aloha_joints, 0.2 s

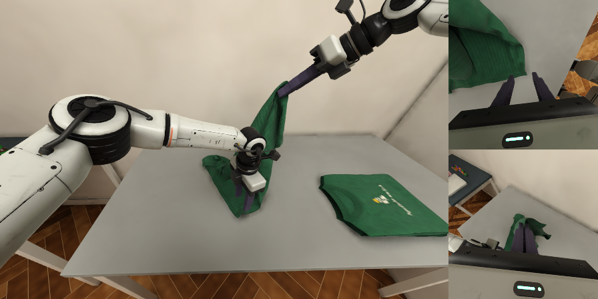R joints -53 137 65 72 135 -59 -10, 636 -186 1228, 44 55 -71, 58 -78 -24, 3. L joints 99 -6 -115 70 -72 69 5, 467 -66 900, 0 0 -100, -91 -41 0, 50. Torso joints 395. Base. Head 0 38. Camera 156 0 1377, 79 0 -62, 0 -100 0
[1.729, -0.099, -2.011, 1.222, -1.249, 1.213, 0.080, 0.39, -0.933, 2.399, 1.132, 1.255, 2.364, -1.031, -0.175, 0.02, 0.395, 0.000, 0.000, 0.000, 0.000, 0.664]

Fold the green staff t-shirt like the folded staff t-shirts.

[1.694, -0.109, -2.053, 1.198, -1.255, 1.168, 0.065, 0.39, -0.933, 2.396, 1.131, 1.260, 2.364, -1.027, -0.173, 0.00, 0.396, 0.000, 0.000, 0.000, 0.000, 0.664]
